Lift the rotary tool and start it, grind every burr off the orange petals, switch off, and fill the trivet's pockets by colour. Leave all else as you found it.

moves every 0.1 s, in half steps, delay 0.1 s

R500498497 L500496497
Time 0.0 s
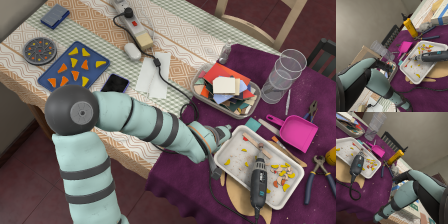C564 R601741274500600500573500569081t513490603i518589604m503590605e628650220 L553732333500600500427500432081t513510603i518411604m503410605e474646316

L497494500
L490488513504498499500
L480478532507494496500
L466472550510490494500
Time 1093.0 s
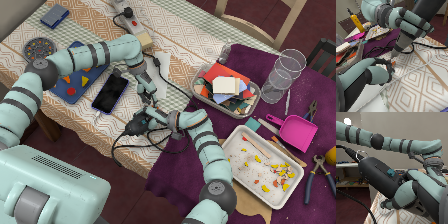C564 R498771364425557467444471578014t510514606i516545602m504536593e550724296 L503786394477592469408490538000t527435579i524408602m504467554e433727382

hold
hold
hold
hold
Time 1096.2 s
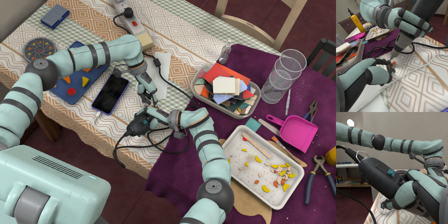C564 R498771364426557465442471576014t509514606i516545602m504536593e549724297 L503786394477592469408490538000t527435579i524407602m504467554e433727382

hold
hold
hold
hold
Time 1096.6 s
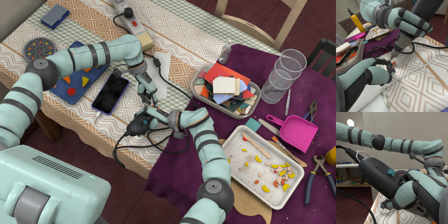C564 R498771364426557465442471576014t509514606i516545602m504536593e549724297 L503786394477592469408490538000t527435579i524407602m504467554e433727382

hold
R500496500 Li494511503
hold
hold
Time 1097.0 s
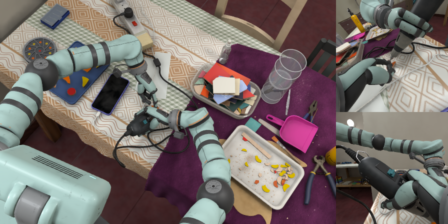C564 R498771364426557465442471576014t510514606i516545602m504536593e549724297 L503786394477592469408490538000t527435579i524407602m504467554e433727382

hold
hold
hold
hold
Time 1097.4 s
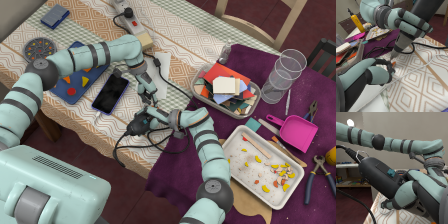C564 R498771364426557465442471576014t510514606i516545602m504536593e548724297 L503786394477592469408490538000t527435579i524408602m504467554e433727382

hold
hold
hold
hold
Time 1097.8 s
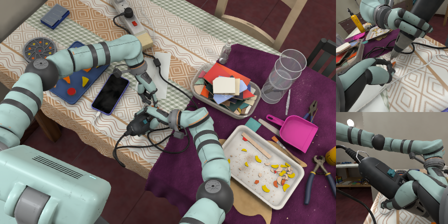C564 R498771364426557465442471576014t510514606i516545602m504536593e548724297 L503786394477592469408490538000t527435579i524408602m504467554e433727382

Li494510502
hold
R500496500
Li494511503
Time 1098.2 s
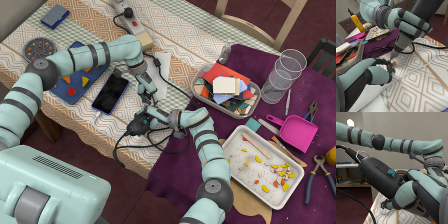C564 R498771364426557465442471576014t510514606i516545602m504536593e548724297 L503786394477592469408490538000t527435579i524408602m504467554e433727382

Li494512503
hold
hold
hold
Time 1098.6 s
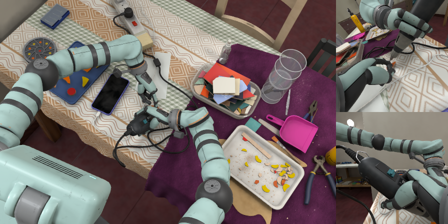C564 R498771364426557465442471576014t510514606i516545602m504536593e548725297 L503786394477592469408490538000t527435579i524408602m504467554e433727382

hold
Li494512504
hold
hold
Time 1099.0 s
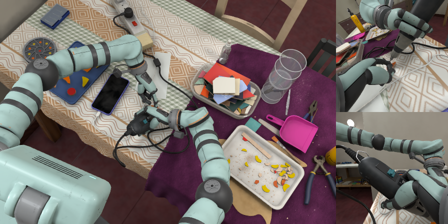C564 R498771364426557465442471576014t509514606i516545602m504536593e548725297 L503786394477592469408490538000t527435579i524409602m504467554e433727382

Li494509503
hold
R500496500 Li494508503
Li494508502
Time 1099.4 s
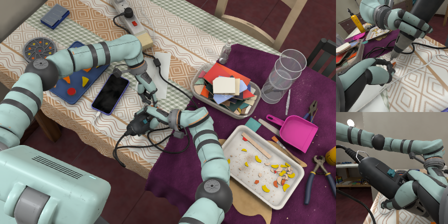C564 R498771364426557464442471576014t509514606i516545602m504536593e548725297 L503786394477592469408490538000t527435579i524409603m504467554e433727382

hold
Li494510502
Li494508502
hold
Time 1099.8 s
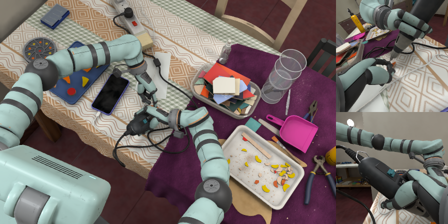C564 R498771364426557465442471576014t509514606i516545602m504536593e548725298 L503786394477592469408490538000t527435579i524409602m504467554e433727382

hold
Li494507502
hold
hold
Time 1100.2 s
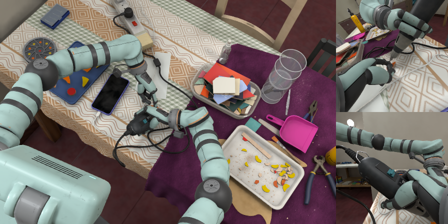C564 R498771364426557465442471576014t509514606i516545602m504536593e548725298 L503786394477592469408490538000t527435579i524409602m504467554e433727382

Li494507502
hold
R500496500
Li494507502
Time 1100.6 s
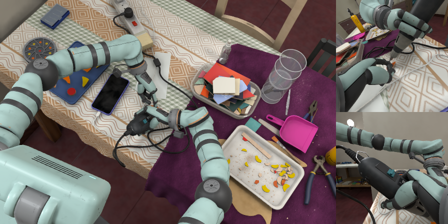C564 R498771364426557465442471576014t509514606i516545602m504536593e548725298 L503786394477592469408490538000t527435579i524408602m504467554e433727382

hold
hold
hold
Li494506502
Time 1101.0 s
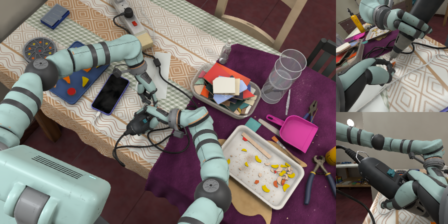C564 R498771364426557465442471576014t509514606i516545602m504536593e547725298 L503786394477592469408490538000t527435579i524408602m504467554e433727382

hold
hold
R502496499
hold
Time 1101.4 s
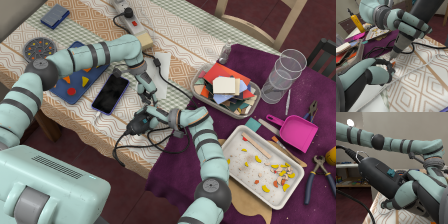C564 R498771365426557465442471576014t509514606i516545602m504536593e548725298 L503786395477592469408490538000t527435579i524408602m504467554e433727382

hold
hold
hold
hold
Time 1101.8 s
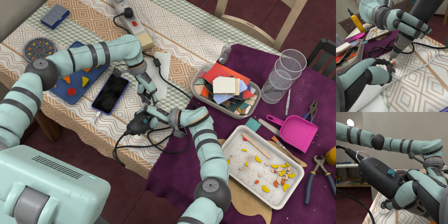C564 R498771365426557465442471576014t509514606i516545602m504536593e547725298 L503786395477592469408490538000t527435579i524408602m504467554e433727382

hold
hold
hold
hold
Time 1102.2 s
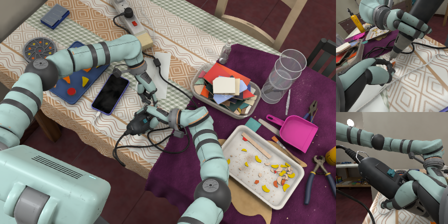C564 R498771365426557465442471576014t509514606i516545602m504536593e547725298 L503786395477592469408490538000t527435579i524408602m504467554e433727382

R500496500
hold
hold
hold
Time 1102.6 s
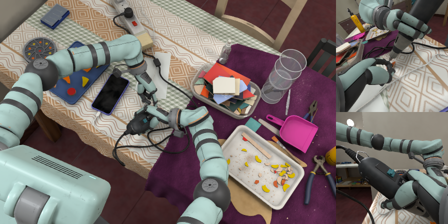C564 R498771365426557465442471576014t509514606i516545602m504535593e547725298 L503786395477592469408490538000t527435579i524408602m504467554e433727382

hold
hold
hold
R502494499
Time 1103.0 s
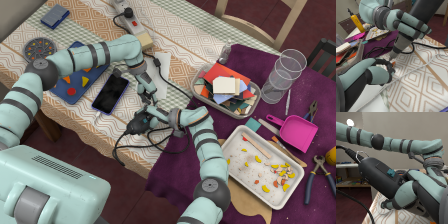C564 R498771365426557465442471576014t510514606i516545602m504535593e547725298 L503786395477592469408490538000t527435579i524408602m504467554e433727382

hold
hold
hold
hold
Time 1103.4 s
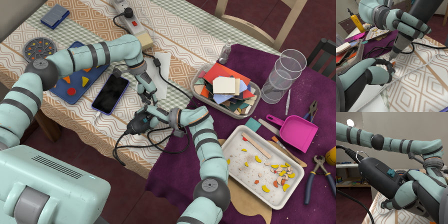C564 R498771365426557465442471576014t509514606i516545602m504536593e547725298 L503786395477592469408490538000t527435579i524408602m504467554e433727382

hold
hold
hold
hold
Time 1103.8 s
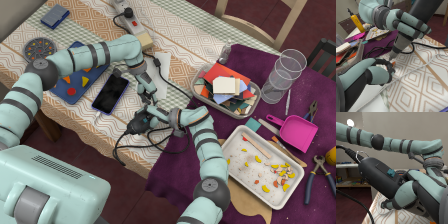C564 R498771365426557465442471576014t509514606i516545602m504536593e547725298 L503786395477592469408490538000t527435579i524408602m504467554e433727382

Li493506503
hold
hold
R500496500 Li493505502
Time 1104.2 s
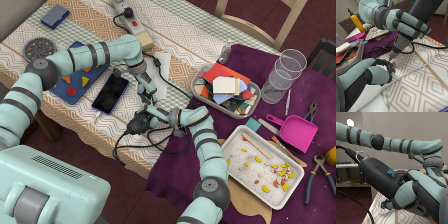C564 R498771365426557465442471576014t509514606i516545602m504536593e547725298 L502786395477592469408490538000t527435579i524407603m504467554e433727382

Li493506502
hold
Li494507502
Li494506501
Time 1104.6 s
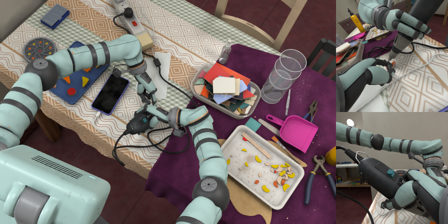C564 R498771365426557465442471576014t509514606i516545602m504535593e546725298 L502786395477592469408490538000t527435579i524407603m504467554e433727382

hold
Li494505501
Li494507501
hold
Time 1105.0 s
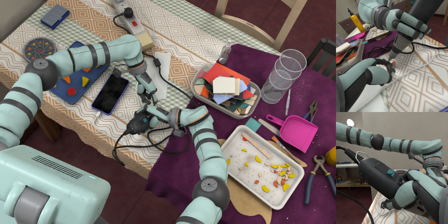C564 R498771365426557465442471576014t509514606i516545602m504535593e547725298 L503786395477592469408490538000t527435579i524407602m504467554e433727382

Li494508502
Li494506502
Li494508503
hold
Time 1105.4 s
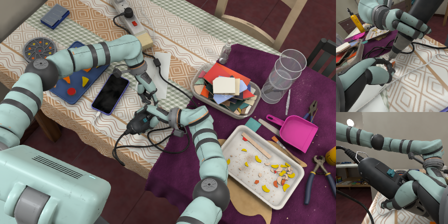C564 R498771365426557465442471576014t509514606i516545602m504535593e547725298 L503786394477592469408490538000t527435579i524407601m504467554e433727382

hold
Li494507503
Li494509503
R500496500
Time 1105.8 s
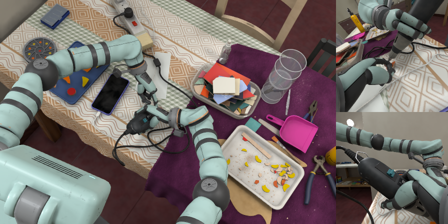C564 R498771365426557465442471576014t509514606i516545602m504535593e547725298 L503786394477592469408490538000t527435579i524407601m504467554e433727382

Li495509503
hold
Li495510504
hold
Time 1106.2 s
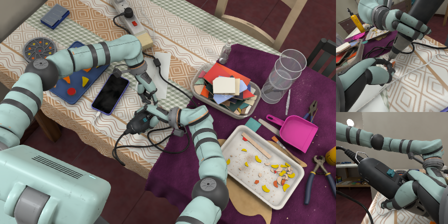C564 R498771366426557465442471576014t509514606i516545602m504535593e546725299 L503786394477592469408490538000t527435579i524407601m504467554e433727382

hold
Li494509503
Li495508503
hold
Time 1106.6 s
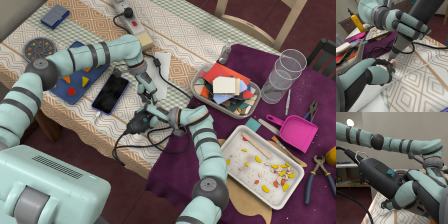C564 R498771366426557465442471576014t509514606i516545602m504535593e546725298 L503786395477592469408490538000t527435579i524407602m504467554e433727382

Li495508502
Li494509503
Li494509502
hold
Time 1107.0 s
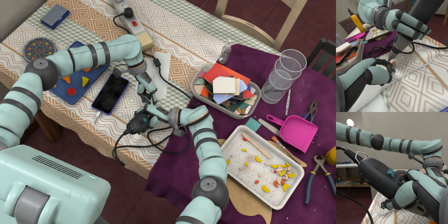C564 R498771366426557465442471576014t509514606i516545602m504535593e546725298 L503786395477592469408490538000t527435579i524407602m504467554e433727382

Li495508502
Li494510502
hold
hold
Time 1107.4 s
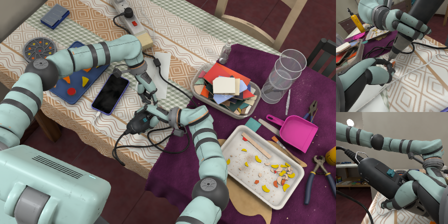C564 R498771366426557465442471576014t509514606i516545602m504535593e546725298 L503786395477592469408490538000t527435579i524407601m504467554e433727382

hold
hold
Li495509503
R500496500
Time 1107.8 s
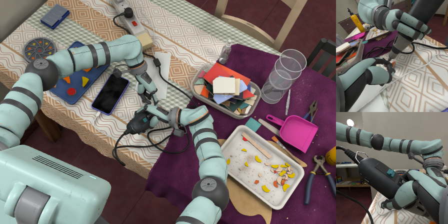C564 R498771366426557465442471576014t509514606i516545602m504535593e546725298 L503786394477592469408490538000t527435579i524407601m504467554e433727382

hold
R500496497 Li494510504
hold
Li494512504
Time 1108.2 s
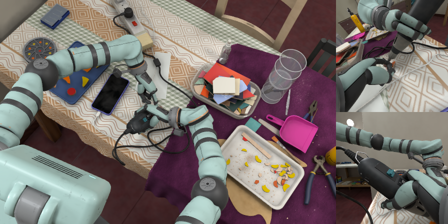C564 R498771366426557465442471576014t509514606i516545602m504535593e546725299 L503786394477592469408490538000t527435579i524407601m504467554e433727382

hold
hold
hold
hold
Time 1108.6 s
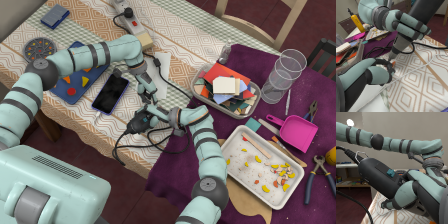C564 R498771366426557465442471576014t509514606i516545602m504535593e546725299 L503786394477592469408490538000t527435579i524407602m504467554e433727382

hold
hold
hold
hold
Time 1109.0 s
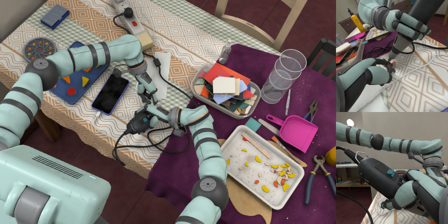C564 R498771366426557465442471576014t509514606i516545602m504535593e546725299 L503786394477592469408490538000t527435579i524407602m504467554e433727382

hold
R500496500
hold
hold
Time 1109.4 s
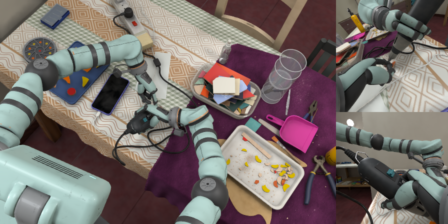C564 R498771366426557465442471576014t509514606i516545602m504535593e545726299 L503786394477592469408490538000t527435579i524407602m504467554e433727382

Li494512503
R500496497
hold
hold
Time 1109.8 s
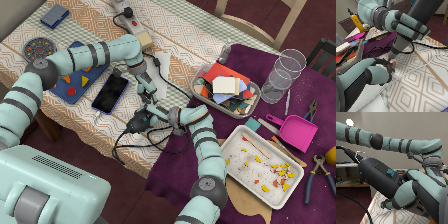C564 R499771366426557465442471576014t509514606i516545602m504535593e545726299 L503786394477592469408490538000t527435579i524408602m504467554e433727382

hold
hold
hold
hold
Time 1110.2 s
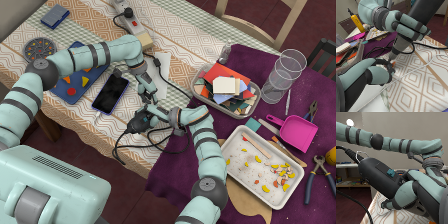C564 R499771366426557465442471576014t510514606i516545602m504535593e545726299 L503786394477592469408490538000t527435579i524408602m504467554e433727382

R499494498
Li495511503
hold
hold
